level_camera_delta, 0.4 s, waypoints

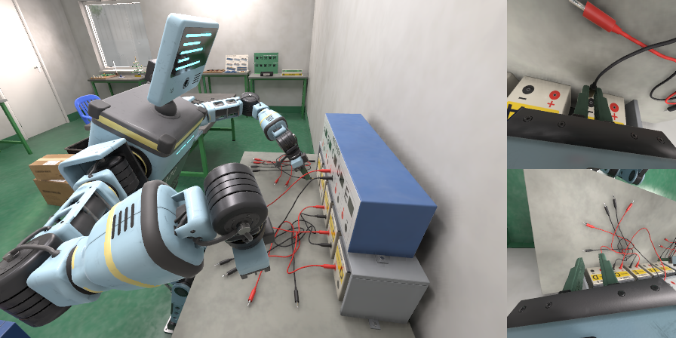R -12 378 304, 8 94 33, -25 -30 92, 28. L 241 600 941, 51 85 -8, 14 2 99, 11. Base. Camera 1444, -1 51 86, 100 3 0

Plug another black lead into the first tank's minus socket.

R500500500 L522499506499500499489 B500500500
